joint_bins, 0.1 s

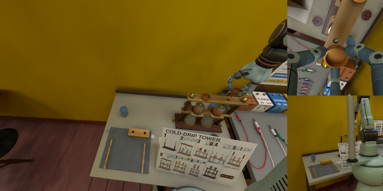R joints 22 13 93 3 67 -16, 440 -177 1104, 0 0 -100, 99 -13 0, 35, tips 0 -25 145, 23 13 145, -22 13 145. Torso joints 273. Base. Head 6 52. Camera 47 218 1516, 61 6 -79, 10 -99 0

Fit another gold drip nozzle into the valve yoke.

128 128 129 128 126 128 36 128 128 128 128 128 128 128 128 128 128 128 128 128 128 128
